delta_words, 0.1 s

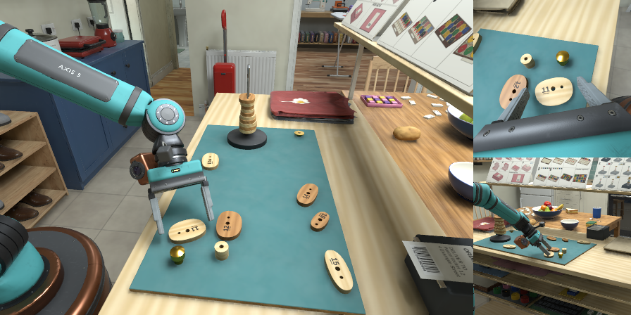R -104 421 436, 26 73 -63, -93 0 -38, 94. Camera 461, 0 52 86, 100 0 0

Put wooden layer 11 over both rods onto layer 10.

R down 12 tipaway 0
